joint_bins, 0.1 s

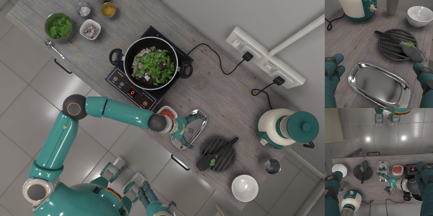R joints 167 61 -89 84 141 -115 -23, 353 -117 499, 0 0 -100, 0 100 0, 126, tips 0 -75 146, 12 74 147, -12 74 147. L joints 117 44 -89 88 -84 32 -88, 604 -104 159, 33 -66 -68, -92 -40 -6, 123, tips 0 71 145, 12 -70 147, -12 -70 147. Torso joints 413. Camera 528 27 1213, 6 5 -100, 63 -78 0

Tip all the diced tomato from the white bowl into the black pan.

128 128 128 128 128 128 128 255 128 128 128 128 128 128 128 128 128 119 137 138 128 145 141 97 248 128 128 128 128 128 128 128 128 128 128
